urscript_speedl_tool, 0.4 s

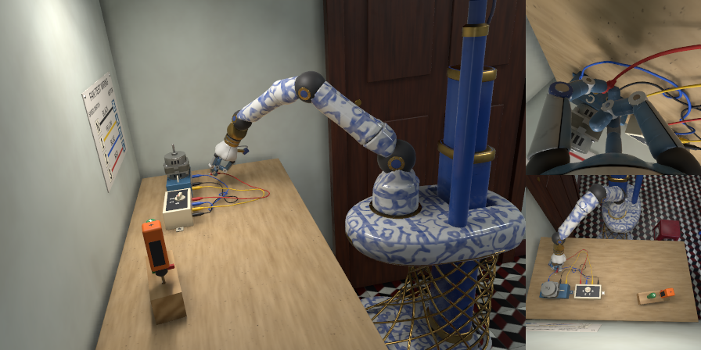R -244 612 1503, -52 84 13, 6 19 -98, 11, tips 0 -19 139, -18 -10 95, 0 1 141. Base. Camera 664, -4 39 92, 100 10 0

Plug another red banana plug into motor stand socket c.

speedl(in_tool([-0.042, -0.011, 0.103, 0.02, -0.04, -0.28]), a=5)
rq_move(233)
set_thumb([0.000, 0.000, 0.000])
set_index([0.000, 0.000, 0.000])
set_middle([0.000, 0.000, 0.000])
set_base([0.000, 0.000, 0.000])
